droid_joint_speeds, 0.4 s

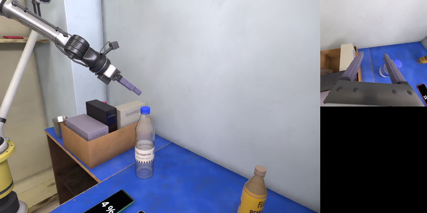R joints -4 -8 34 95 62 23 102, 504 118 319, 66 40 -63, 51 -86 0, 62. Camera 566 -595 518, 5 94 -35, 100 -4 4

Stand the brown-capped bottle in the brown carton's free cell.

[0.34, 0.29, 0.13, -0.44, 0.31, -0.03, -0.27, 0.22]
